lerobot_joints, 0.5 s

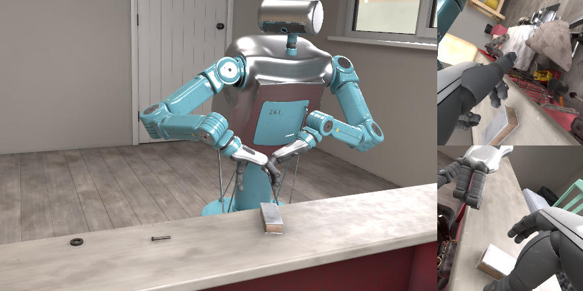R joints 44 60 -17 105 99 -69 -44, 548 -284 91, -2 19 -98, 44 88 16, 81, tips 15 -1 124, 21 95 125, 4 95 125. L joints 73 1 -67 97 51 -65 -34, 497 -169 71, 28 -18 -94, 27 96 -10, 0, tips 65 -96 80, 22 -61 92, 5 -62 96. Torso joints 20. Camera 1637 -886 557, -88 38 -27, 39 92 4
{"right_j1.pos": 44.4, "right_j2.pos": 60.1, "right_j3.pos": -16.9, "right_j4.pos": 105.0, "right_j5.pos": 98.6, "right_j6.pos": -69.1, "right_j7.pos": -44.0, "right_grip.pos": 84, "right_thumb_x.pos": 15.0, "right_thumb_y.pos": -1.1, "right_thumb_z.pos": 124.0, "right_index_x.pos": 21.2, "right_index_y.pos": 94.9, "right_index_z.pos": 125.2, "right_middle_x.pos": 4.1, "right_middle_y.pos": 95.2, "right_middle_z.pos": 125.2, "left_j1.pos": 73.0, "left_j2.pos": 1.1, "left_j3.pos": -66.9, "left_j4.pos": 96.7, "left_j5.pos": 51.1, "left_j6.pos": -64.5, "left_j7.pos": -33.7, "left_grip.pos": 0, "left_thumb_x.pos": 64.6, "left_thumb_y.pos": -95.9, "left_thumb_z.pos": 79.8, "left_index_x.pos": 22.4, "left_index_y.pos": -61.1, "left_index_z.pos": 91.8, "left_middle_x.pos": 4.8, "left_middle_y.pos": -62.2, "left_middle_z.pos": 96.1, "t1.pos": 19.9}

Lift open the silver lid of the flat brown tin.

{"right_j1.pos": 48.9, "right_j2.pos": 55.0, "right_j3.pos": -20.5, "right_j4.pos": 98.8, "right_j5.pos": 97.7, "right_j6.pos": -72.2, "right_j7.pos": -49.9, "right_grip.pos": 85, "right_thumb_x.pos": 15.2, "right_thumb_y.pos": -1.3, "right_thumb_z.pos": 124.0, "right_index_x.pos": 21.2, "right_index_y.pos": 95.1, "right_index_z.pos": 125.2, "right_middle_x.pos": 4.1, "right_middle_y.pos": 95.5, "right_middle_z.pos": 124.9, "left_j1.pos": 75.1, "left_j2.pos": -1.1, "left_j3.pos": -67.8, "left_j4.pos": 86.5, "left_j5.pos": 59.3, "left_j6.pos": -60.8, "left_j7.pos": -47.9, "left_grip.pos": 0, "left_thumb_x.pos": 64.4, "left_thumb_y.pos": -96.0, "left_thumb_z.pos": 79.6, "left_index_x.pos": 22.4, "left_index_y.pos": -61.2, "left_index_z.pos": 91.9, "left_middle_x.pos": 4.9, "left_middle_y.pos": -62.4, "left_middle_z.pos": 95.8, "t1.pos": 20.0}
